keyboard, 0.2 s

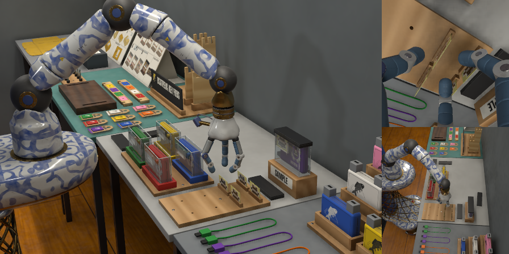R 67 690 1511, -1 100 0, 92 1 39, 43, tips 0 -36 147, 23 13 147, -22 13 147. Base. Camera 780, -1 35 94, 100 4 0

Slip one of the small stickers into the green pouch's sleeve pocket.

> f1 x10 thumb 0 4 0 index -1 -1 0 middle 1 -1 0
